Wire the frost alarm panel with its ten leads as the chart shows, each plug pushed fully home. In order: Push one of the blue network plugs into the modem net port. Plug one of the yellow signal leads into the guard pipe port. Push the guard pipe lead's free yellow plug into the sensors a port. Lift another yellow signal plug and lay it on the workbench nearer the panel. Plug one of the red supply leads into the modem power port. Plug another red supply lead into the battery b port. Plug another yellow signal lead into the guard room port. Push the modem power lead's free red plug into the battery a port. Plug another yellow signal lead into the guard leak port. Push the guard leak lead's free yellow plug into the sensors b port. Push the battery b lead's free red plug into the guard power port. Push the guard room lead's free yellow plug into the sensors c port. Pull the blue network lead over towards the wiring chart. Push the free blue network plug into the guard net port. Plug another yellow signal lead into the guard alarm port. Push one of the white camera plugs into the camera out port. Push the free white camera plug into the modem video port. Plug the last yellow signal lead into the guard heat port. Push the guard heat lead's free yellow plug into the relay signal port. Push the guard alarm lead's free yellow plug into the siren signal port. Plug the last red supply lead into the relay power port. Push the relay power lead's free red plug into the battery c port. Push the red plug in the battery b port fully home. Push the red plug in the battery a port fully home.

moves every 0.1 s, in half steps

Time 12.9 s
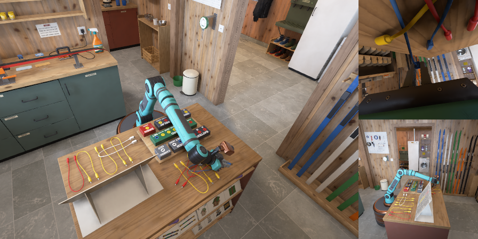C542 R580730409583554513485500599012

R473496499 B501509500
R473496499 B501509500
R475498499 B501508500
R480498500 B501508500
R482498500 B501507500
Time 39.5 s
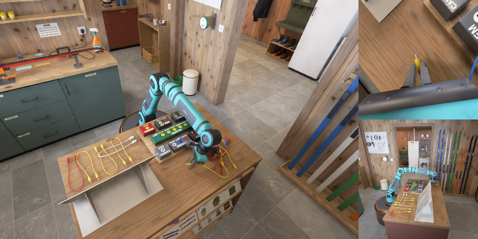C542 R525731409464593495488500599011

R503454504501502494500
R508432507501504485500
R517410511503506477500
R526386517503508465500
R535370521505510454500
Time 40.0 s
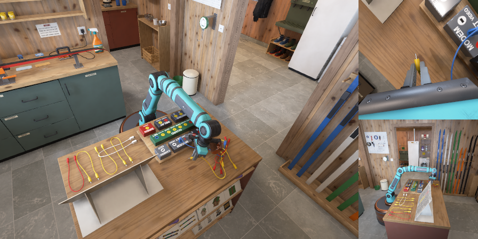C542 R528718410475597498490500600011

R541356522503512446500
R546350523502514442500
R548346523502514440500
R548342525501514438500
R548340525499514437500
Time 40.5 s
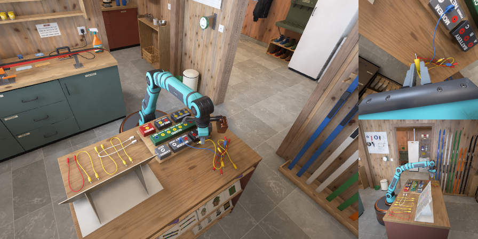C542 R539685415518598500501500600011

R548338523499514437500
R547338521497514437500
R549336520495514438500
R547336519495514436500
R545332521493516436500
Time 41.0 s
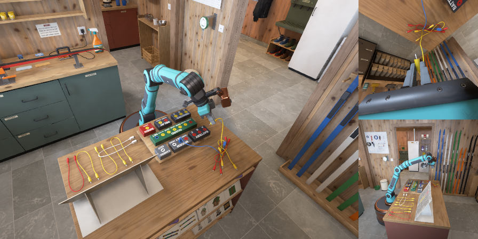C542 R549652419557582494511500599011

R545332521491516437500
R545330519491516437500
R543330520489514437500
R541330518487514437500
R539332518485514438500
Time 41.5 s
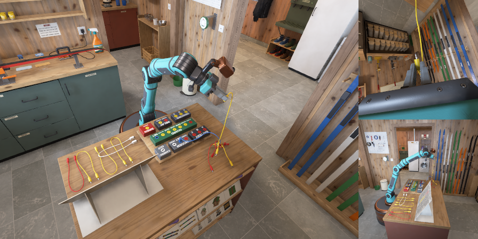C542 R557622422582554483520500598011

R536336517485514440500
R532356514487514448500
R525378513489512455500
R517412511491508467500
R510440508493506477500
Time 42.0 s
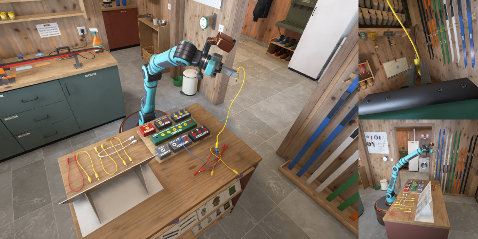C542 R564593425594520472528500596011

R505466505
R502480502496502493500
hold
R498492502
hold
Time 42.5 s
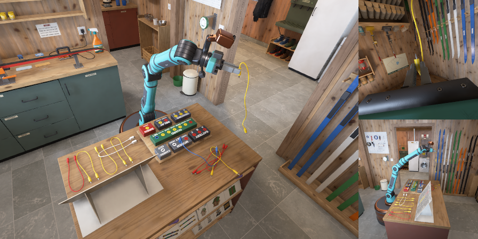C542 R565590425594516471530500596011

R496496503
hold
hold
hold
hold
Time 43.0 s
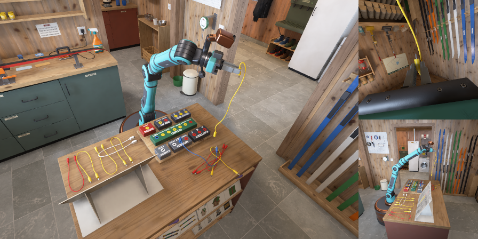C542 R564590425594516471530500596011

hold
hold
hold
hold
hold
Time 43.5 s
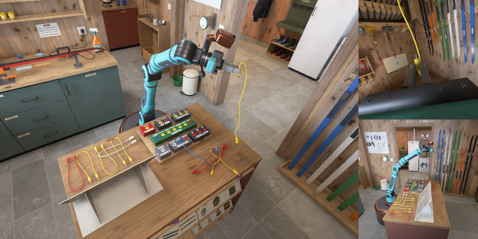C542 R564590425594516471530500596011

hold
hold
hold
hold
hold
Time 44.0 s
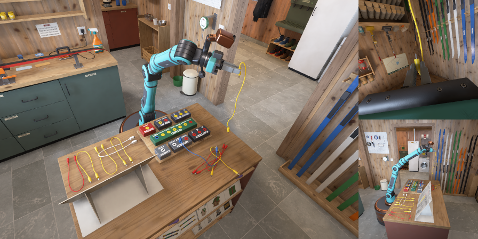C542 R564590425594516471530500596011

hold
hold
hold
hold
hold
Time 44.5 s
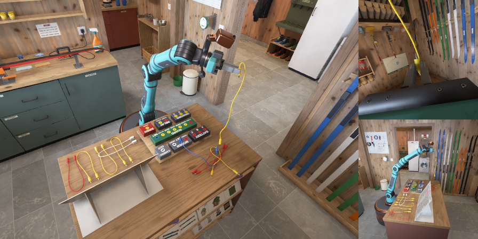C542 R564590425594516471530500596011

hold
hold
hold
hold
hold
